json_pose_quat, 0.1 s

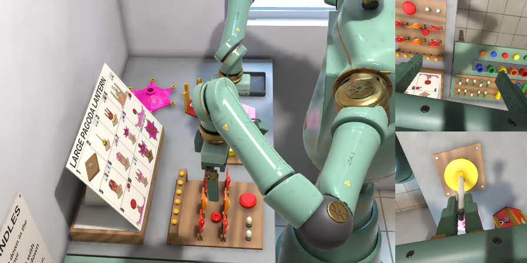R 372 -61 177, 0 0 -100, 99 12 0, 11. L 324 385 392, 0 0 -100, 0 100 0, 110. Base. Camera 180 1082 1220, 18 -69 -70, -98 -21 -5
{"right": {"position": [0.372, -0.061, 0.177], "rotation": [0.000, 0.665, 0.747, 0.000], "gripper": 0.011}, "left": {"position": [0.324, 0.385, 0.392], "rotation": [0.000, 0.001, -1.000, 0.000], "gripper": 0.110}, "base": [0.000, 0.000, 0.000]}

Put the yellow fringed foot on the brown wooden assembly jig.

{"right": {"position": [0.372, -0.062, 0.175], "rotation": [0.001, 0.665, 0.747, 0.000], "gripper": 0.000}, "left": {"position": [0.325, 0.385, 0.392]}}
